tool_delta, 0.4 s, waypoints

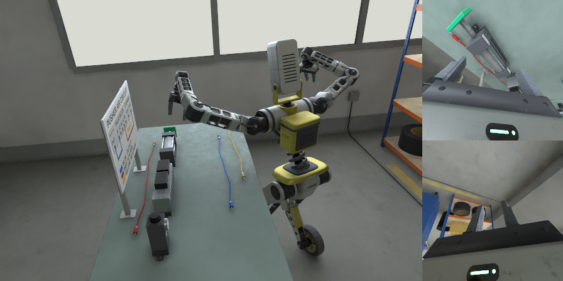R 614 662 1933, 29 91 31, -73 0 68, 38. L -232 673 1508, -21 95 -22, 73 0 -68, 110. Base. Camera 881, -3 49 87, 100 7 0

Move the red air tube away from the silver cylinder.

R501500500500500500500 L406469564483491454500 B500500500
